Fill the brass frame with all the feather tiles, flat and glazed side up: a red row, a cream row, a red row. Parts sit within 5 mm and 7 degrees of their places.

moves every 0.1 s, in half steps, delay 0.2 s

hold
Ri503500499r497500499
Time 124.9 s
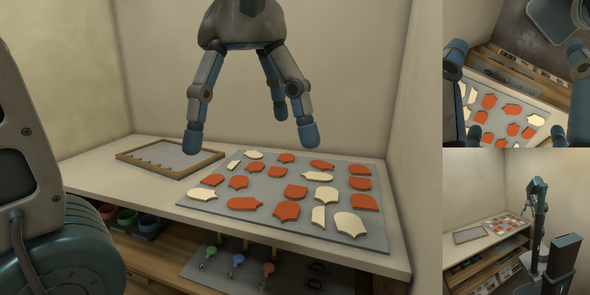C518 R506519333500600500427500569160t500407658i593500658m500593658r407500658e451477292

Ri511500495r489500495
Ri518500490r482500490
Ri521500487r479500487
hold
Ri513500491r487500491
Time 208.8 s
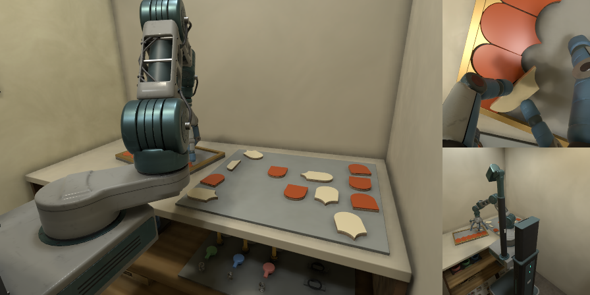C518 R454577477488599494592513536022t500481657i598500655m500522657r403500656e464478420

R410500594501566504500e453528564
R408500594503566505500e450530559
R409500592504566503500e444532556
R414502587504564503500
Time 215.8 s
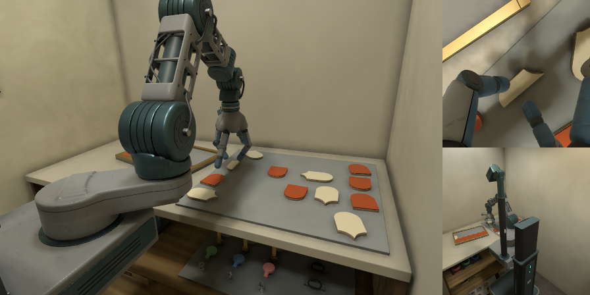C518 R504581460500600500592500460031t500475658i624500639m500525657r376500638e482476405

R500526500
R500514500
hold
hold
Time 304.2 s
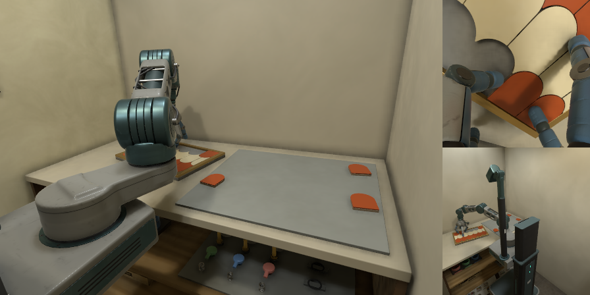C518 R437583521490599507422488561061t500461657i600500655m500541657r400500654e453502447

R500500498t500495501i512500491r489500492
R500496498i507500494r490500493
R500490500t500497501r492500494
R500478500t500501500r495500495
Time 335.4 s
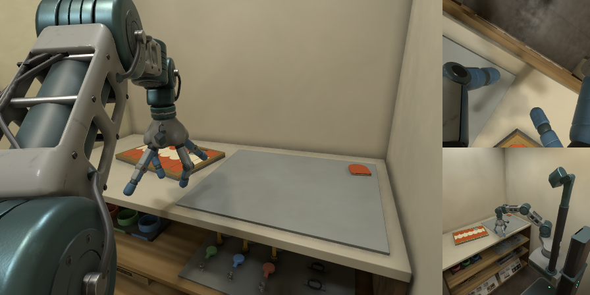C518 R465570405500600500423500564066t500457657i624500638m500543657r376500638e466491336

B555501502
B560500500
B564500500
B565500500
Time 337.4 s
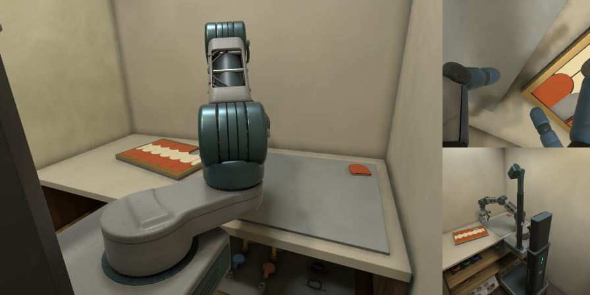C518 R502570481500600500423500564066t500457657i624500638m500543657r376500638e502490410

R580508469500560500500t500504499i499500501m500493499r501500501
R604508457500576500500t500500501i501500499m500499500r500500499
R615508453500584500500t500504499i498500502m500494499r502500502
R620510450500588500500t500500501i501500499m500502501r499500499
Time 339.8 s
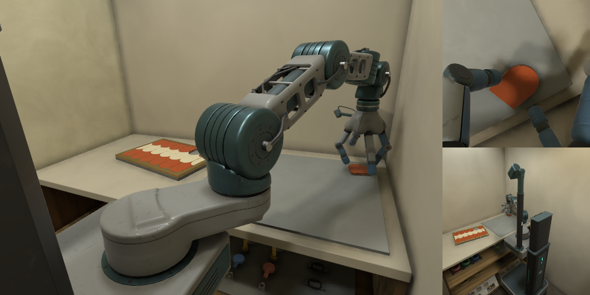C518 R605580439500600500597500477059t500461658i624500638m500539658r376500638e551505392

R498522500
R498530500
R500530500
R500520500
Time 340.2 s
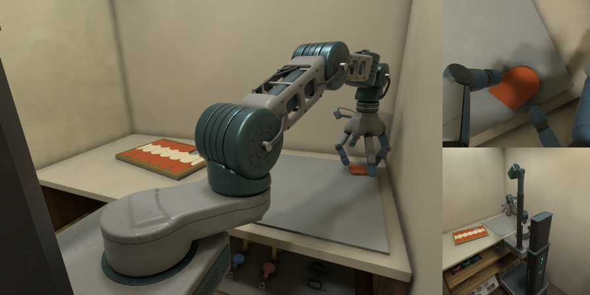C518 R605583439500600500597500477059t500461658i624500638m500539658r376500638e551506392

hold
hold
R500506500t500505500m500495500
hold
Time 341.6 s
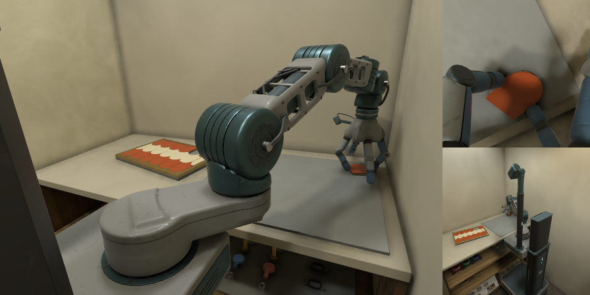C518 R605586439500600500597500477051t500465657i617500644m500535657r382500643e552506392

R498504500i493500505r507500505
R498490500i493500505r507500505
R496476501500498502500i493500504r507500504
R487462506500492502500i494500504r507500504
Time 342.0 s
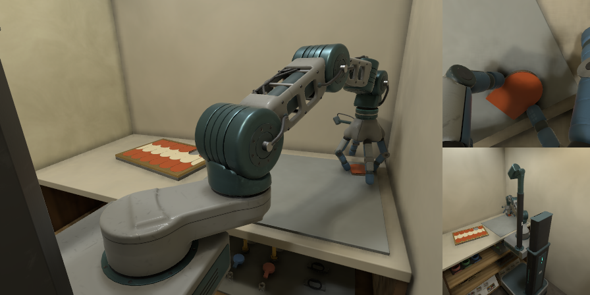C518 R605586439500600500597500477051t500465657i609500650m500535657r390500649e551506392

R471460513500482502500i496500502r506500503
R442470523500468500500i496500502r506500503
R416482534500452500500i499500500r506500503
R394490542500440500500i498500501
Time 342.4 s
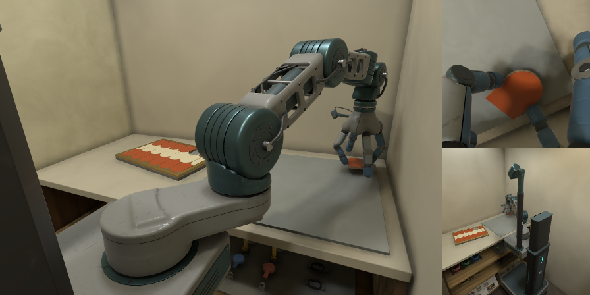C518 R600578441499600500599501487051t500465657i603500654m500535657r398500653e548500392

R380496550498432500500i497500501e445470512
R374498553498428502500
R374498551498428502500
R376500551500428500500
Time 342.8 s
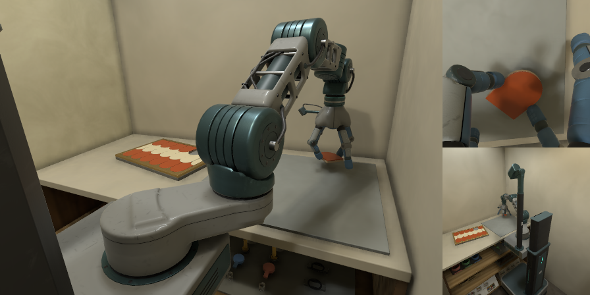C518 R577577451500600499595500532051t500465657i600500655m500535657r402500656e536492394

R375500553500428500500
R376500551498428500500
R376500551498428500500
R374500553500428500500e443504530
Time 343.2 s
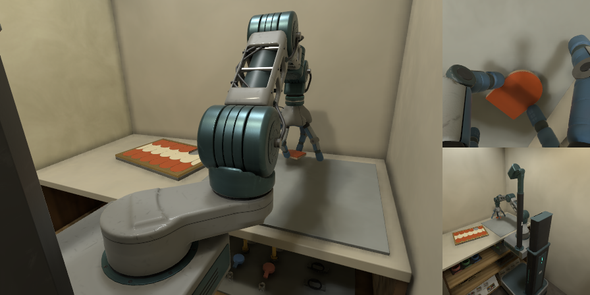C518 R550577462501600499564500577051t500465657i598500655m500535657r402500656e523489400

R375498553500430500500
R376498551500430500500
R374500553500428500500
R374500551500428500500
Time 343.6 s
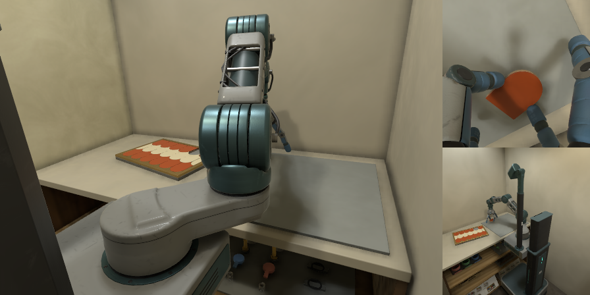C518 R524577473502600499516500599051t500465657i598500655m500535657r402500656e510489406

R376500551500428500500
R376500551502430500500e437524541
R378500551502430498500
R389504546502436498500
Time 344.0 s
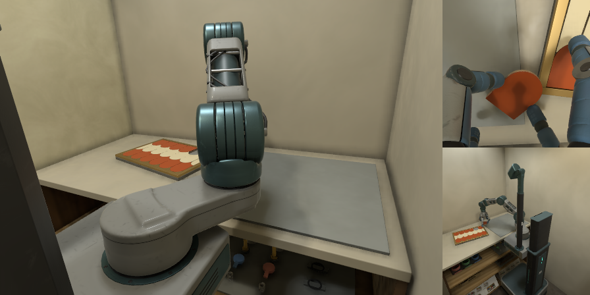C518 R493577486502600501457500590051t500465657i598500655m500535657r402500656e496493415

R405510538500446500500
R433516528502462500500
R460518517502476500500
R482512507502488500500
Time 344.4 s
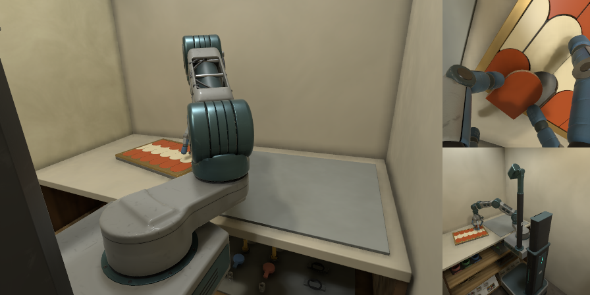C518 R474578493502600502426500567051t500465657i598500655m500535657r402500656e484498423

hold
R500500500
hold
hold
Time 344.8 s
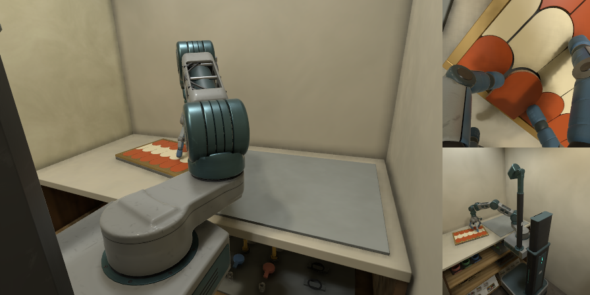C518 R470581495502600503421500561051t500465657i598500655m500535657r402500656e483499424

R504500503498500500500
R507504504498500502500
R506508503
R502510500
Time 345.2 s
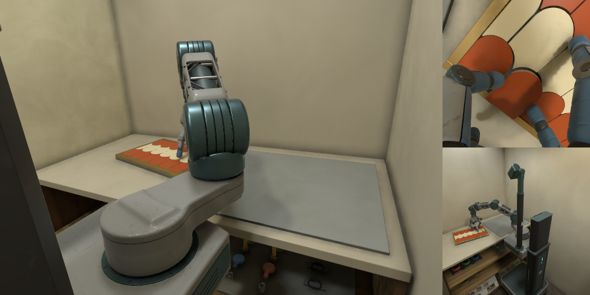C518 R471581495502600502421500561051t500465657i598500655m500535657r402500656e483500425

R496506497
R495502495
hold
hold
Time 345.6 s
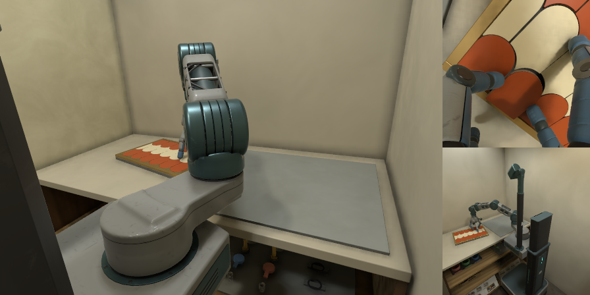C518 R471582495501600502421500561051t500465657i598500655m500535657r402500656e483500425

hold
Rt500503499m500494498
Rt500501500m500501500
Rt500498500m500502500
Rt500496500m500504500
Rt500494500i507500496m500505500r492500496
Rt500494500i514500492m500506500r485500491
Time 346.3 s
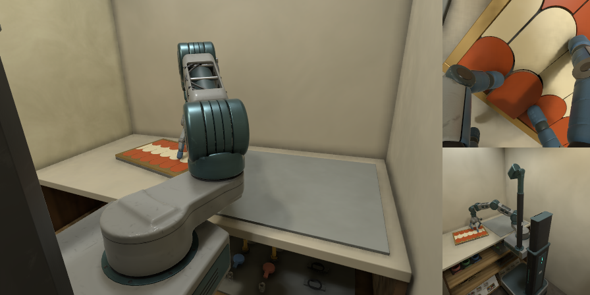C518 R471582495501600502421500561055t500463657i598500655m500537657r402500656e483500425

Ri515500491m500506500r482500489
Rt500498501i518500488r486500490
R500498500i514500490r488500491
R500496500m500500501r491500493
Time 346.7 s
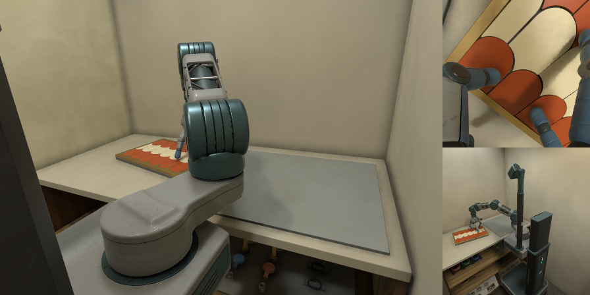C518 R471582495501600502421500561066t500458657i613500647m500543657r386500646e483500425

R500488500i505500495m500499500r493500494
R500476500
R500476500m500499500r498500498
Ri501500499
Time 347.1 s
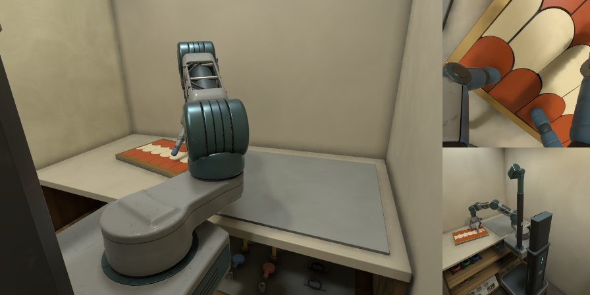C518 R471580495501600502421500561067t500457658i623500639m500543657r377500639e483499424

hold
R500500500r499500500
hold
R499494494
R499486484
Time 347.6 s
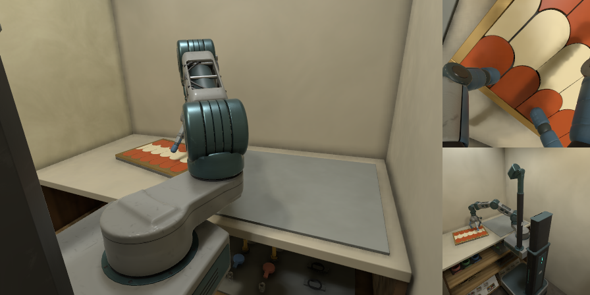C518 R471578495501600502421500561067t500457658i624500639m500543657r376500638e483498424

R499476461
R500466439498500500500e517462446
R498456416e520452429
R497446400498500502500
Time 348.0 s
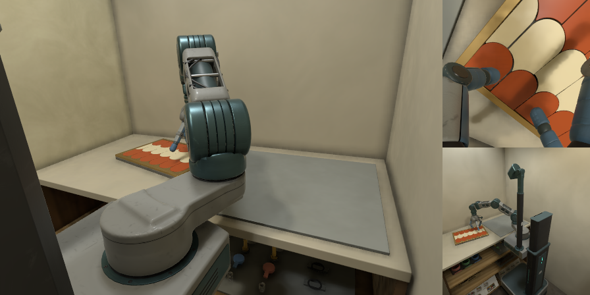C518 R470573487502600502421500561066t500457658i624500639m500543657r376500638e485492417

R497438391
R497436389
R497438389
R497438391496500501500
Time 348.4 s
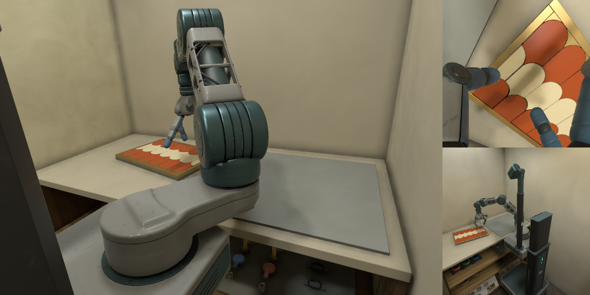C518 R470561465501600502421499561066t500457658i624500638m500543657r376500638e490479397

R498442396
R498448406496500501500
R498458426
R499472453
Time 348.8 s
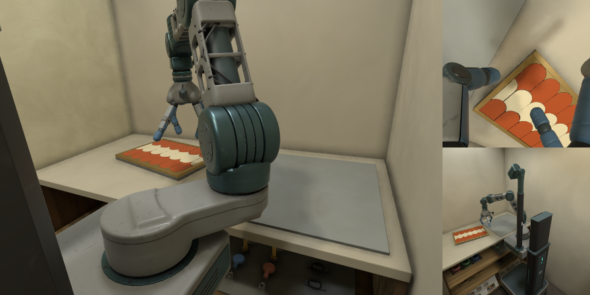C518 R469550445501600502421499562066t500457658i624500638m500543657r376500638e495469376

R499486475
hold
hold
hold
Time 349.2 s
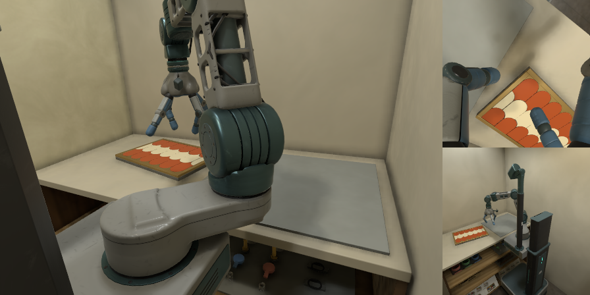C518 R469545436500600501421500561066t500457658i624500638m500543657r376500638e497467371

hold
hold
hold
hold
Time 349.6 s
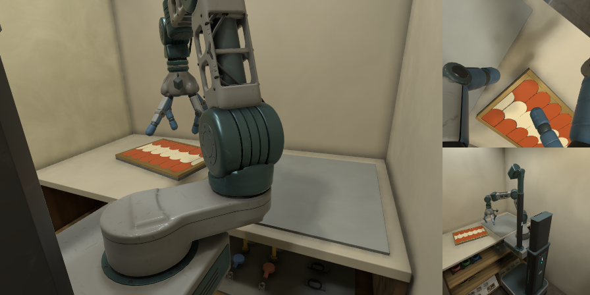C518 R469545436500600500421500561066t500457658i624500638m500543657r376500638e497468371

hold
hold
hold
hold
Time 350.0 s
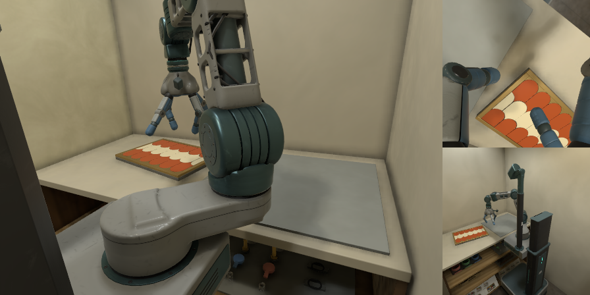C518 R469545436500600500421500561066t500457658i624500638m500543657r376500638e497468371

hold
hold
hold
hold
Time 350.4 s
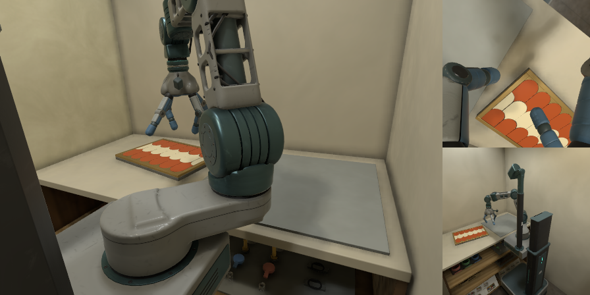C518 R469545436500600500421500561066t500457658i624500638m500543657r376500638e497468371

done
